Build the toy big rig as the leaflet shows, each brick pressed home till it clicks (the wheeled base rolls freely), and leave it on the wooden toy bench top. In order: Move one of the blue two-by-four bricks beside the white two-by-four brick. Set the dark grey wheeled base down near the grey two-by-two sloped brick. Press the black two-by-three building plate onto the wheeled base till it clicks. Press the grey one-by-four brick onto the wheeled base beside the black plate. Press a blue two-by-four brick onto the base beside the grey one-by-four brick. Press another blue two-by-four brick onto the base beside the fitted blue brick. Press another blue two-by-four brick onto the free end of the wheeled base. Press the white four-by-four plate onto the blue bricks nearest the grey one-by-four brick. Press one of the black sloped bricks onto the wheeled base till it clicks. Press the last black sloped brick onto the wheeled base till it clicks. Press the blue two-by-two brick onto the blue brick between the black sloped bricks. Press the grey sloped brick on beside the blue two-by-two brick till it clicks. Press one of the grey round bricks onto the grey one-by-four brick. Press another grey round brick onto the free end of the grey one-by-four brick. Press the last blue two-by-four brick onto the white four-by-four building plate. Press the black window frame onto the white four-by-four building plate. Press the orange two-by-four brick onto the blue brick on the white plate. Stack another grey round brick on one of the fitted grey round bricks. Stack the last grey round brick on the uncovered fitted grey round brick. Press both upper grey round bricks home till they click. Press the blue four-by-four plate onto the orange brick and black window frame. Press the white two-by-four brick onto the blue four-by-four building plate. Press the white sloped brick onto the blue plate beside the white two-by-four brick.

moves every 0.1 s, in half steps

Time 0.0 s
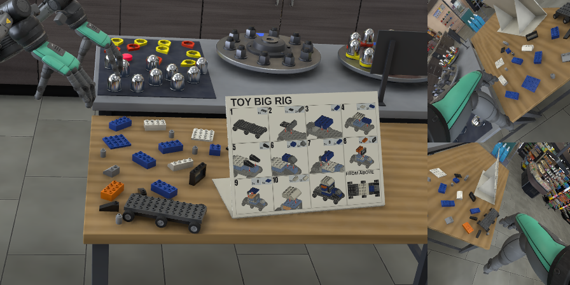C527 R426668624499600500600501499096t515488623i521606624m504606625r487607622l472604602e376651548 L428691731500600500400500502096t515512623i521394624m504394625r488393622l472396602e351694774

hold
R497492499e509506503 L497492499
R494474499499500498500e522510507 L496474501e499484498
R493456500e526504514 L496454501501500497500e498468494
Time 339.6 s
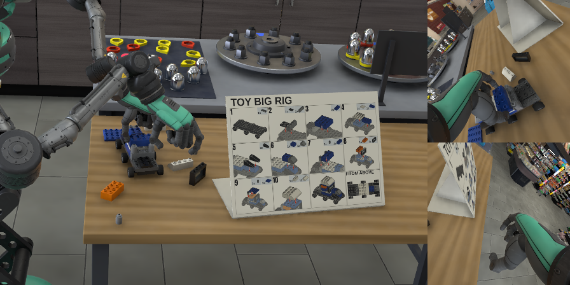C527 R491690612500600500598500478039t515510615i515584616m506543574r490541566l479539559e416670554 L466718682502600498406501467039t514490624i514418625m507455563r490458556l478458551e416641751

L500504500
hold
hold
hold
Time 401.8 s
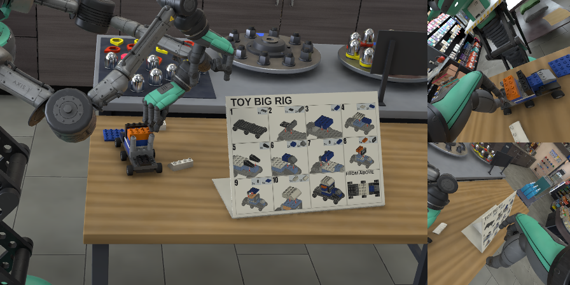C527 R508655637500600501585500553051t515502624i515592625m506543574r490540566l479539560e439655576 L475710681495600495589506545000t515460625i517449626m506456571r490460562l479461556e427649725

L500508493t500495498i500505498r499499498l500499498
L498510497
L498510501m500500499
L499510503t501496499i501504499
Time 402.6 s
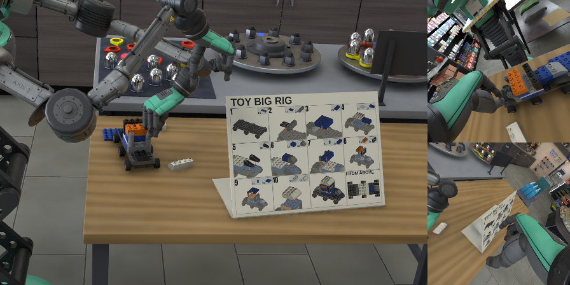C527 R508655637500600501585500553051t515502624i515592625m506543574r490540566l479539560e439655576 L474714682495600496589507545000t515460624i517449626m506456568r490459561l478460555e427651723

hold
hold
L500492500
L500482500i501503499
L500474500t500499499i500500499m500500501r500500501l501500501
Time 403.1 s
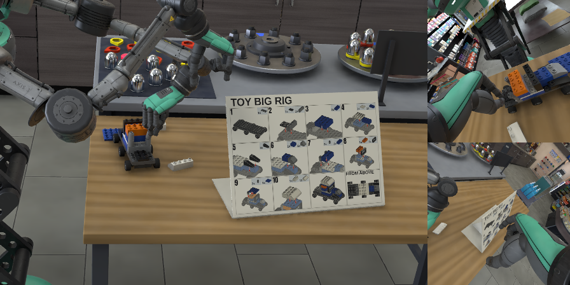C527 R508655637500600501585500553051t515502624i515592625m506543574r490540566l479539560e439655576 L474712682495600496589507545000t515460624i517449626m506456568r490459561l478460555e427650724

L500472500t500505500i499493500m500500504r500500502l501501503
L500482500t500509500i498489500m500500506r500499503
Lr500500502l500501503
Lr500500502
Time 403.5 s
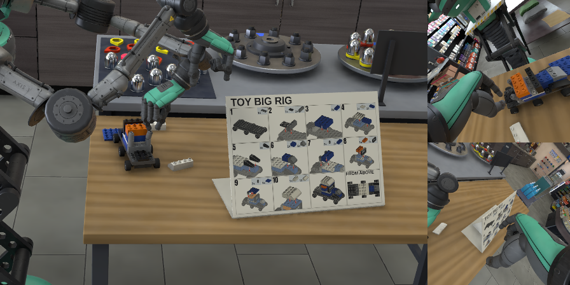C527 R508655637500600501585500553051t515502624i515592625m506543574r490540566l479539560e439655576 L474709682495600496589507545004t515467624i516440625m506456574r490459564l479461558e428649725

Lt500501500
R497498502500498500500t500502500i500496500 L499496498r500500502
R489496509500494500500t500508500i500491500 L498486501r500501501
R480494521500490500500t500512500i500487500 L496474508499500498500t500504500i499495500e497486524
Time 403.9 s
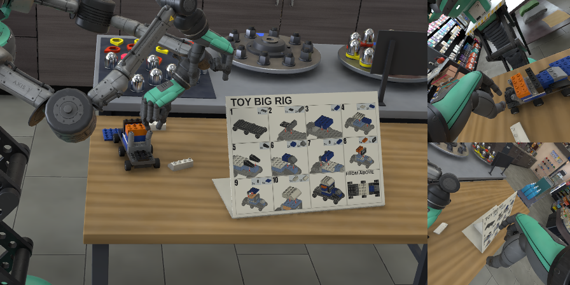C527 R507654638500600501584500554047t515504624i515588625m506543574r490540566l479539560e439655576 L474708682495600496589507545006t515468624i516438626m506456575r490459566l478461559e428649725

R468502538500484500500t500511500i500487500e501502504 L481474532489502495500t500510500i499489500e483490564
R455514552500478500500t500510500i500488500 L467482558482504491500t500514500i499485500e462498598
R447528562497472499500t500509500i500488500 L454496579478506488500
R444538564497468499500t500509500i500488500 L449506585474508486500
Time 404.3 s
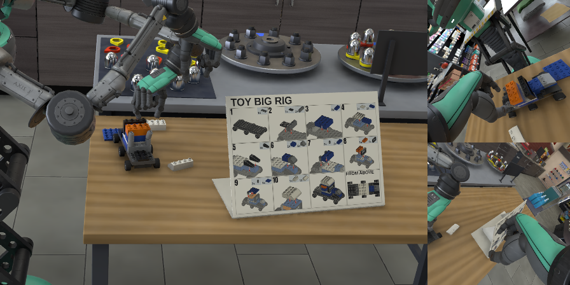C527 R499657647500600500575500566026t515517625i515573625m506543574r490540566l479539560e438657577 L469704691501599486591505542025t515480624i515424626m506456575r490460566l478461559e420648743

R446548563500468500500t500509500i500488500 L449518585474510486500t500502501
R450556558501468502500t500510500i500495500 L452524583474508486500
R453562553501468502500i500497500 L457530572477508487500i500501500
R454566550500468500500t500509498i501490497m500500499r500500499l500500499 L463536563481506489500
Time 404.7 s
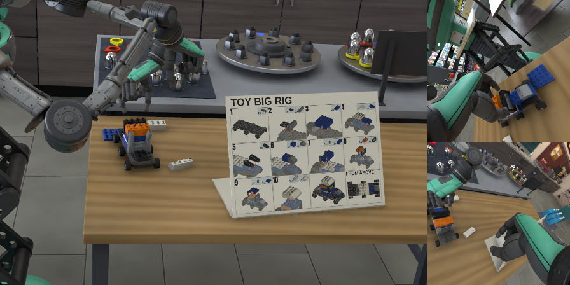C527 R487668659500600500557500582010t515528625i515563625m506543574r490540566l479539560e436664580 L459708708511594468594501535028t514482625i515423626m506456574r490460566l478461559e404650761

R459572547500470500500t500501500i500498500m500501500r500500501l500501500 L476534543486504493500e461502528
R465578541500470500500t500503499i500497499r499500500l500501500 L483526526489504495500
R470582534500468500500t501514496i502488496m500500498r500500498l500500499 L494514509i500501500
R472584531500468500500t500500501i500502501m500500501r500500499l500499500 L498506504
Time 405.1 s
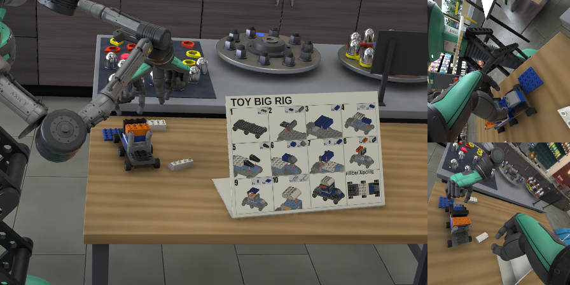C527 R479684668500600499537501593001t515534623i516557624m506544574r490540566l479540559e432671582 L455714714514591460595500533028t514482625i515423626m506456574r490460566l478461559e398651765

R478580524500472500500t500504499i500497499m500499500
R483572518500476500500t499494502i498509503m500500501r500500501
R491554511500482500500i499505501
R494538506500488500500
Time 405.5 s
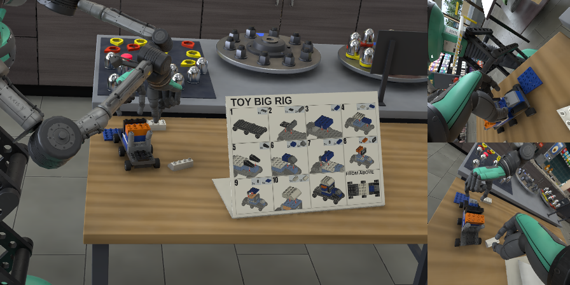C527 R476699672500600499520501598002t515534624i516559625m506544574r490540566l478539559e429675583 L455714714514591460595500533028t514482625i515424626m506456574r490460566l478461559e398651765

R498518501502494499500
hold
hold
hold
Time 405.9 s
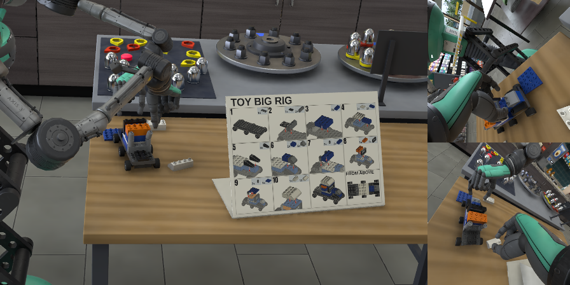C527 R475702673500600500517500598004t515533624i515561625m506544574r490540566l478538559e428676583 L455714714514591460595500533028t514482625i515424626m506456574r490460566l478461559e398651765

hold
L501508502
L504520502
L505528497
L506528491
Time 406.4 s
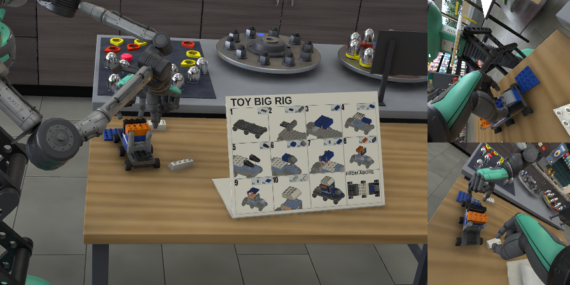C527 R475702673500600500518500598004t515533624i515561625m506544574r490540566l478538559e428676583 L456717714514591460595500533028t514482625i515424626m506456574r490460566l478461559e399652763

L503524491
L503518493
L499508496
L499502498
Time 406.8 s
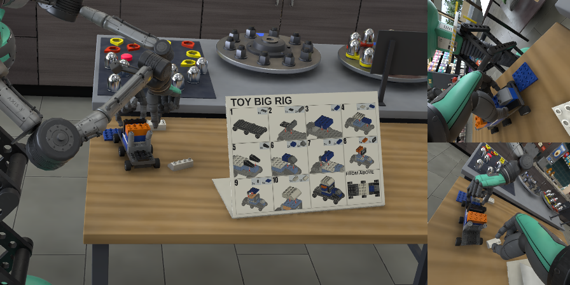C527 R475702673500600500518500598004t515533624i515561625m506544574r490540566l478538559e428676583 L456721713514591460595500533028t514482625i515424626m506456574r490460566l478461559e400654762

hold
Lt500496500i500504500
Lt500494500i500506500
Li500506500
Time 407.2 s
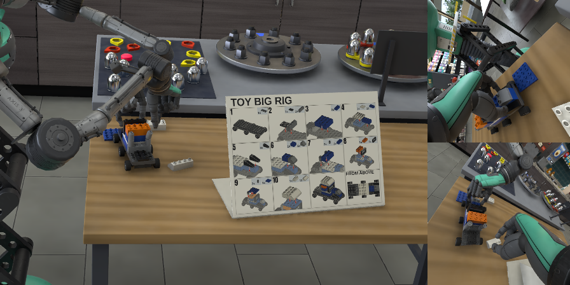C527 R475702673500600500518500598004t515533624i515561625m506544574r490540566l478538559e428676583 L456721713514591460595500533022t515478625i515427626m506456574r490460566l478461559e400654762

Lt500495500i500506500
Lt500495500i500506500
Lt500495500i500506500
Lt500499499i500502499
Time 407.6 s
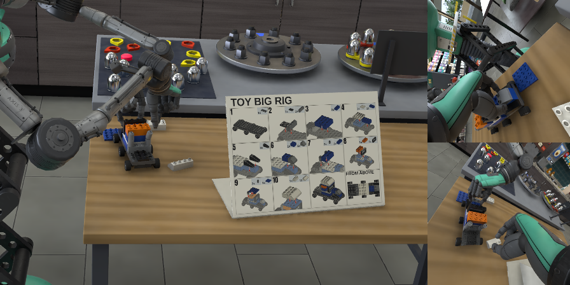C527 R475702673500600500518500598004t515533624i515561625m506544574r490540566l478538559e428676583 L456721713514591460595500533016t515475625i515431626m506456574r490460566l478461559e400654762

Lt501494498i501507498m500500499
Lt501489497i501511497m500500497r500500497l501499498
Lt502486497i502514497
Lt501486497m500500497r500500497l501499497
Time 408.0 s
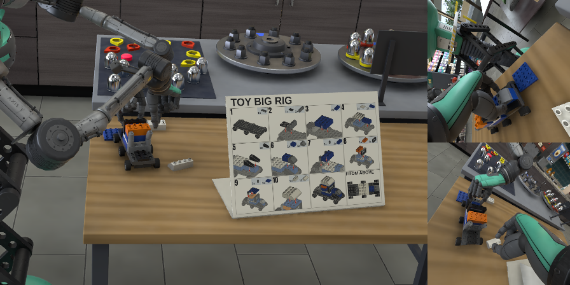C527 R475702673500600500518500598004t515533624i515561625m506544574r490540566l478538559e428676583 L456721713514591460595500533015t515474624i515433626m506456571r490460563l479460557e400654762

Lm500500497r500500497
Lm500500497l500500498
Lm500500497r500500497l500500498
hold
L501498497m500500497r500499497l500499498
L503498491
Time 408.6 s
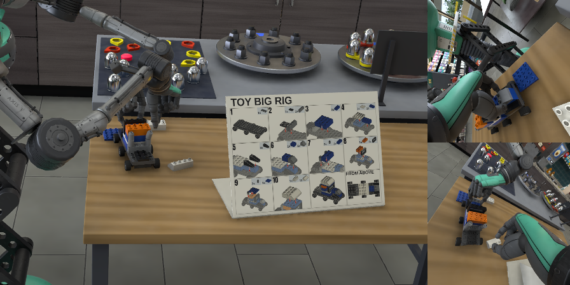C527 R475702673500600500518500598004t515533624i515561625m506544574r490540566l478538559e428676583 L456721712514591460595500533015t515474624i515433626m506456567r490460559l478459554e400654762

L507498481
L509498474m500500497r500499498l500499498
L510498472
L509498470
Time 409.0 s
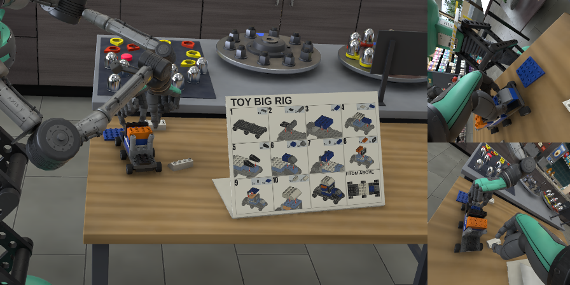C527 R475702673500600500518500598004t515533624i515561625m506544574r490540566l478538559e428676583 L458721707514591460595500533015t515474624i515433626m506456564r490459557l478458552e402655759

L508500473m500499499r500499499
L508500476
L507498478
Le508496494
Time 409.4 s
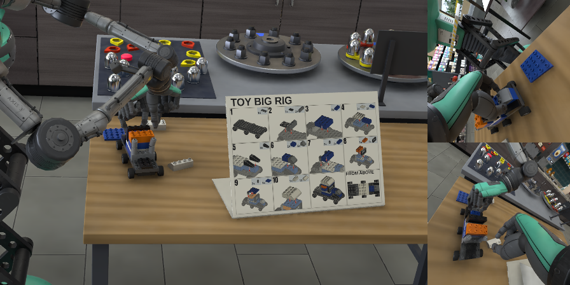C527 R475702673500600500518500598004t515533624i515561625m506544574r490540566l478538559e428676583 L460721702514591460595500533015t515474624i515433626m506455563r490458556l478458551e405656757

L501498494
hold
hold
hold
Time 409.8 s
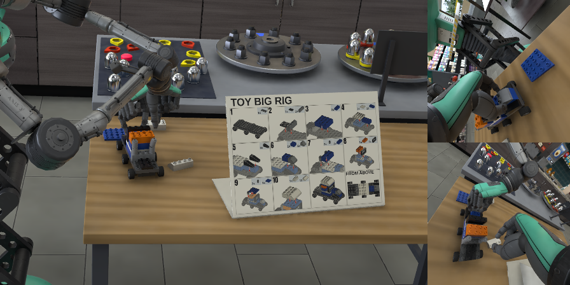C527 R475702673500600500518500598004t515533624i515561625m506544574r490540566l478538559e428676583 L460721702514591460595500533015t515474624i515433626m506455563r490458556l478458551e405656757

hold
R500502500
R498510501t500505500i500496500
R495520503
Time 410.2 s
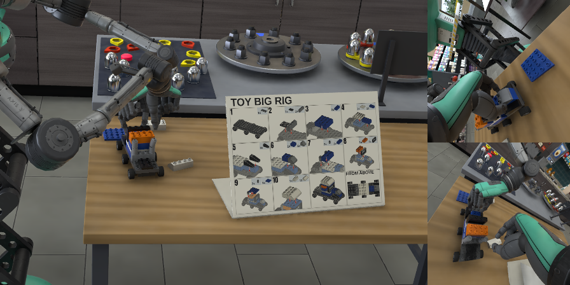C527 R475703673500600500518500598002t515535624i516559625m506544574r490540566l478538559e428676583 L460721702514591460595500533015t515474624i515433626m506455563r490458556l478458551e405656757

R495528503i500496500
R495530503t500504500i500495500
R496528505501500502500t500504500
R498524504t500504500i500495500
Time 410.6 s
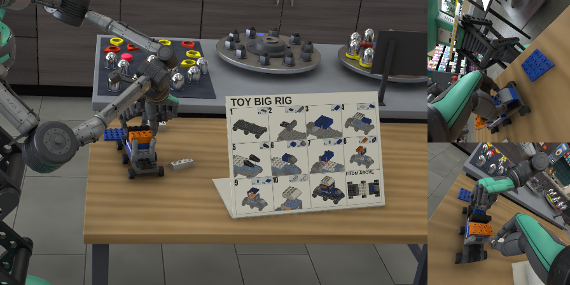C527 R474709674499600500518500598000t515540624i516554626m506544574r490540566l478538559e426678583 L460721702514591460595500533015t515474624i515433626m506455563r490458556l478458551e405656757

R498514501i500496500
Rt501505498i501494498m500500499r500500499l501501499
Rt501508498i502490497m500500497r500500497l501501498
Rt501506498i501495498l501500497
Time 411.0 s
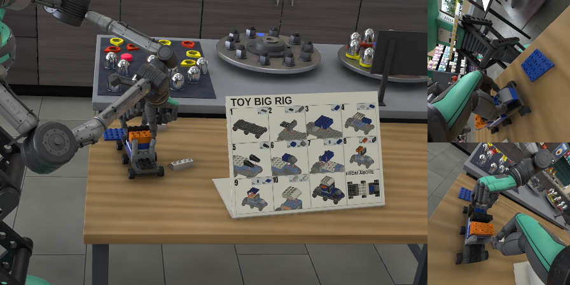C527 R474710674500600500518500598000t515540625i517550625m506544572r490540564l479539558e425679583 L460721702514591460595500533015t515474624i515433626m506455563r490458556l478458551e405656757

Rt500505499i500498499m500500497r500500497l500500498
Rt500504499i500499500m500500499r500501499
Rt500503499i500501500m500500501r500501501l500500501
Rm500500503r500500503l500500502
Rt500505499i500499500
Rt500504499i501500500
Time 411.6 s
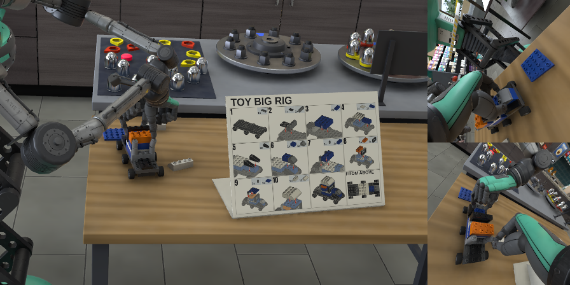C527 R474710674500600500518500598000t515539625i517551625m506544573r490540565l479539558e425679583 L460721702514591460595500533015t515474624i515433626m506455563r490458556l478458551e405656757

Rt500505499i500499500
Rt501507498i501495498m500500498r500501499l500500499
R499502503m500500497r500500497l500501498
R503508508499500498500m500500497
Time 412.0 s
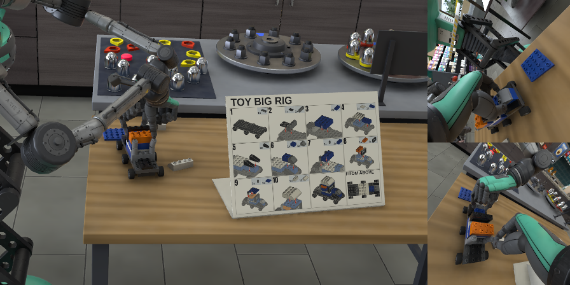C527 R474711674500600500518500598000t515541625i517552626m506544572r490541564l478539558e425679583 L460721702514591460595500533015t515474624i515433626m506455563r490458556l478458551e405656757

R503512508t501505498m500500497r500500497l501501498
R502510503r500501498
R500510500
R498508501i501495498m500500499l500500499
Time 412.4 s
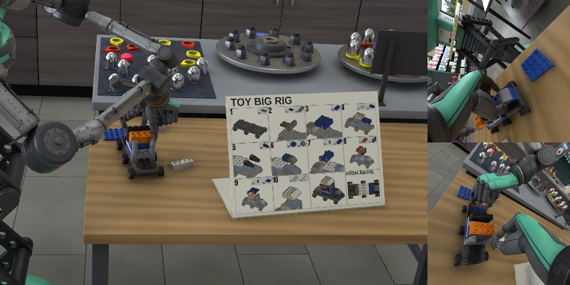C527 R475713675500600500518500598000t515542624i517552626m506544569r490541561l479540556e425679584 L460721702514591460595500533015t515474624i515433626m506455563r490458556l478458551e405656757

R497506502i501494498
R496506501
R494506502
R494508502
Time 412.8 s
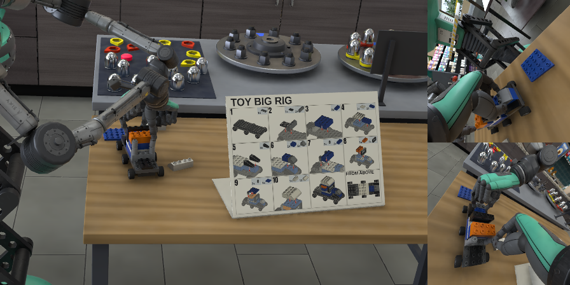C527 R474713676500600500518500598000t515541624i517552625m506544568r490541561l479540555e425679585 L460721702514591460595500533015t515474624i515433626m506455563r490458556l478458551e405656757

R494510502t500505498i500495498
R494510502t500504498
R496510501i501496498
R497512499i501496499
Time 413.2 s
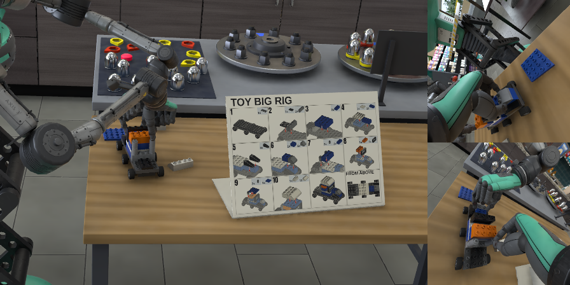C527 R473714676501600500518500598000t514541624i517551625m506544568r490541561l479540555e424680585 L460721702514591460595500533015t515474624i515433626m506455563r490458556l478458551e405656757

Ri501497499
Ri501497499
hold
hold
R496510498t501504498
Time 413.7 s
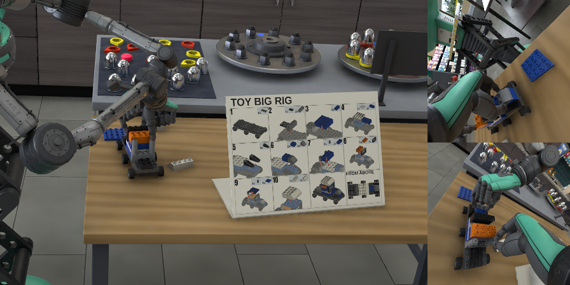C527 R474714677501600501518499598000t514541624i518551625m506544568r490541561l479540555e424680585 L460721702514591460595500533015t515474624i515433626m506455563r490458556l478458551e405656757

R493500497
R489488495
R477482491
R467480486t500503499i500498500
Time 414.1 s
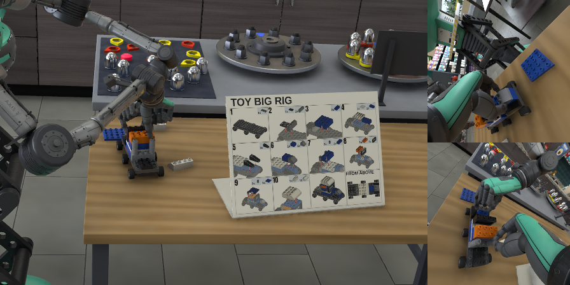C527 R470712675500600500518500598000t515541623i518552625m506544568r490541561l479540555e424680583 L460721702514591460595500533015t515474624i515433626m506455563r490458556l478458551e405656757

R458490485
R458498485
R465508487i500498499
R476512489
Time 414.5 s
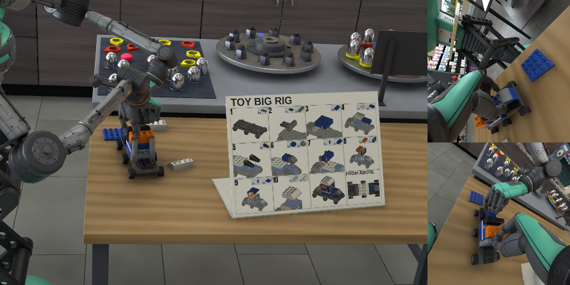C527 R463712672500600500518500598000t514541623i518552626m506544568r490541561l479540555e420682578 L460721702514591460595500533015t515474624i515433626m506455563r490458556l478458551e405656757

R488512496
R497510499
R500510500
R498508501t500504499i500496498
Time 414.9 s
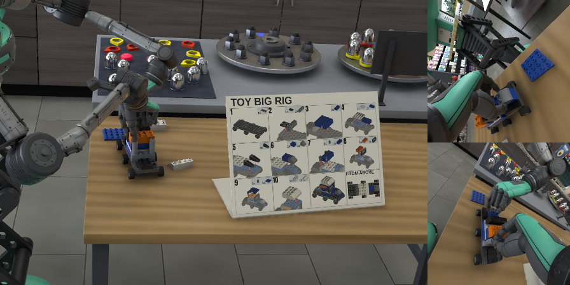C527 R462713672500600500518500598000t514541623i518552626m506544568r490541561l479540555e419682577 L460721702514591460595500533015t515474624i515433626m506455563r490458556l478458551e405656757

R498510501
R499512503i501496499
hold
R499514498t501504499
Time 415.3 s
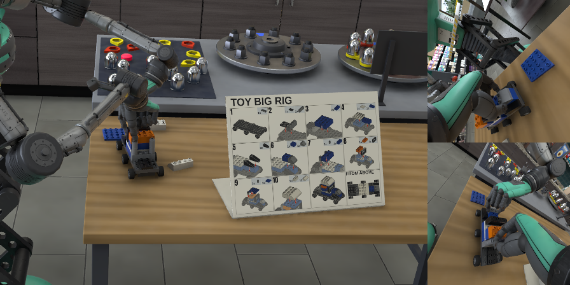C527 R462714673501600501518499598000t514540623i518551625m506544568r490541561l479540555e419682578 L460721702514591460595500533015t515474624i515433626m506455563r490458556l478458551e405656757

Rt501504499i500498499
hold
hold
R498500497
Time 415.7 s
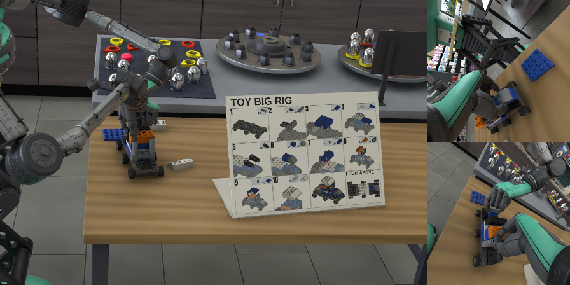C527 R462714673501600501517499598000t514540624i518551625m506544568r490541561l479540555e419683578 L460721702514591460595500533015t515474624i515433626m506455563r490458556l478458551e405656757

R502486496t501503499i501499500
R515472497t500499500i500503501m500500501r500500501l500500501
R531464499t500490500i499510501m500500504r500500502l500499503
R539466498t500485500i498516501m500500506l500499504
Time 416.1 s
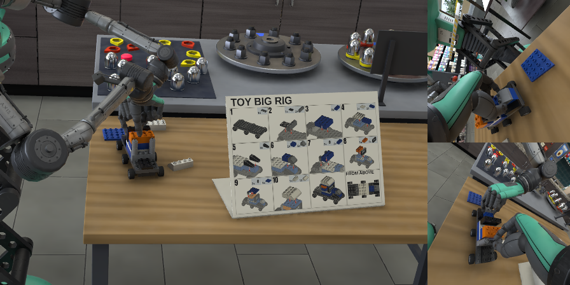C527 R466708672500600500518500598000t514536624i518557626m506544571r490541562l478540557e422681579 L460721702514591460595500533015t515474624i515433626m506455563r490458556l478458551e405656757

R542472498i498513500r500500502l501499503
R538478499t500493500i498507500r500500502l500500502
R528482498i499501500
R513490498t500501501i499500500r500500502l500500501
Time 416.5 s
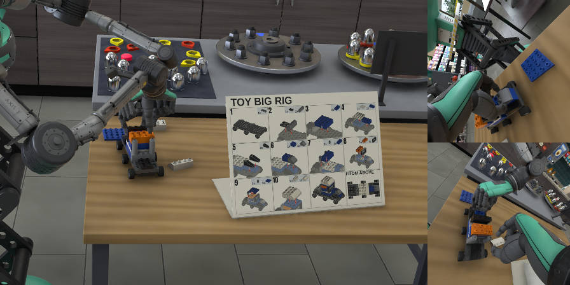C527 R473704672500600500518500598014t514526624i516567626m506544574r490541564l478539559e426678581 L460721702514591460595500533015t515474624i515433626m506455563r490458556l478458551e405656757

hold
Rr500499501
Rt501501500
Rt501502500i500497500
R494500499t500504500i500495500
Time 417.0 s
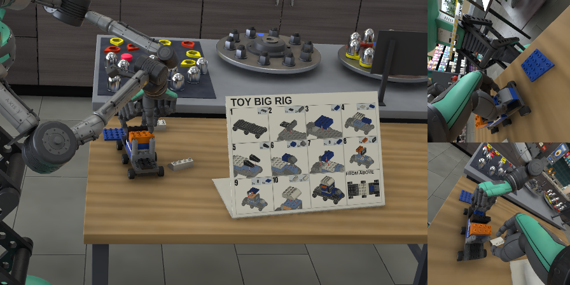C527 R473704672500600500518500598012t515528624i515566626m506544574r490540566l479539560e426677581 L460721702514591460595500533015t515474624i515433626m506455563r490458556l478458551e405656757

R490502499t500504500i500495500
R483504499t500504500i501494500
R478506500t500504500i501495500
R477506501t500504500i501495500
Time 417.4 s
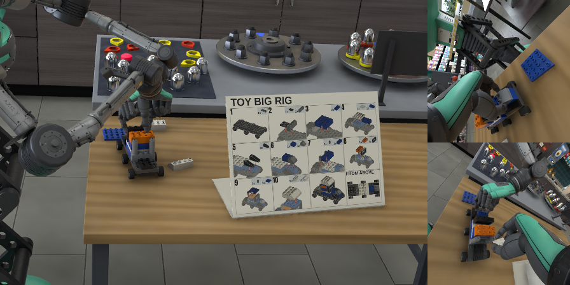C527 R469705672500600500518500598003t515533624i516559626m506544574r490540566l479539560e425678580 L460721702514591460595500533015t515474624i515433626m506455563r490458556l478458551e405656757

R477508501t500504500i500494500
R478510500t500504500i500494500
R478512500t500504500i500495499
R478514500t500504500i501496499
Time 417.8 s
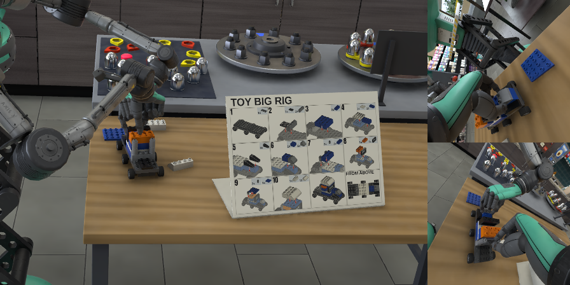C527 R465707672500600500518500598000t515538624i516552626m506544574r490540566l479539560e422680579 L460721702514591460595500533015t515474624i515433626m506455563r490458556l478458551e405656757

R481516501t500505500
R486518500t500505500
R488520501t500504498i500495498m500500499l500500499
R493516500t501507497i501490497m500500497r500500497l501500497
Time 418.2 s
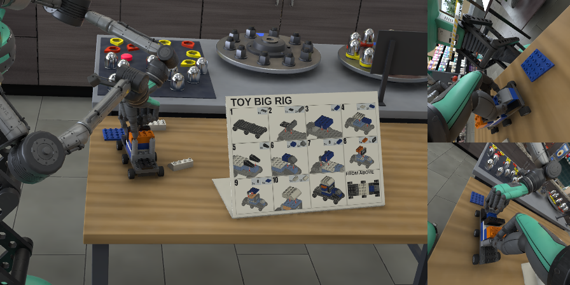C527 R462711672500600500517500598000t515540625i517552626m506544574r490540566l479539559e420682578 L460721702514591460595500533015t515474624i515433626m506455563r490458556l478458551e405656757

R497512499t501504498i501493498
R499510498m500500497
R499510498i501496499m500500497r500501498l500501498
R500510500m500500497
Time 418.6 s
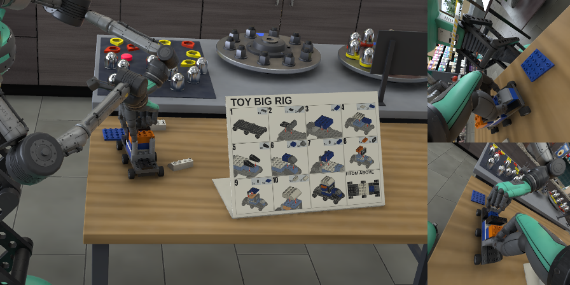C527 R462713672500600500517500598000t515540624i517551625m506544570r491540562l479540556e419682577 L460721702514591460595500533015t515474624i515433626m506455563r490458556l478458551e405656757

R501510502t500505499r499501498l500501498
R499512503t500504499
R500516500
R500514500i500499499
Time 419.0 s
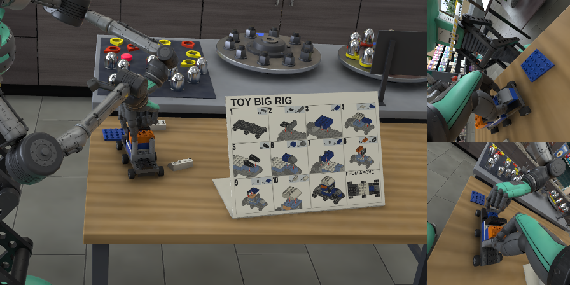C527 R462714673501600501517499598000t515538625i517549625m506544568r490541561l479540555e419682578 L460721702514591460595500533015t515474624i515433626m506455563r490458556l478458551e405656757

R499512498t500505498i500501500m500500501r500500501l500499501
R500508500t500504499i500502501m500500502r500500502l500499502
R500504500m500500503r500500503l500499503
R500502500m500500503
